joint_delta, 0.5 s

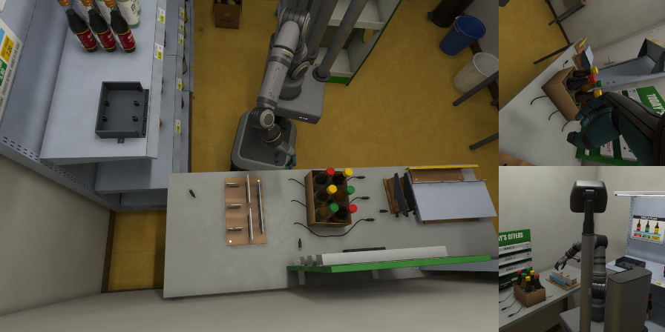R joints 44 15 35 104 42 57 -130, 498 29 203, 40 4 -91, 0 100 4, 21, tips 13 22 105, 18 56 105, 3 56 105. Torso joints 536. Base. Camera 879 -103 1098, -36 2 -93, -20 97 9

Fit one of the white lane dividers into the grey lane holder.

R501501499499500502499499t500500500i500500500 B512464525
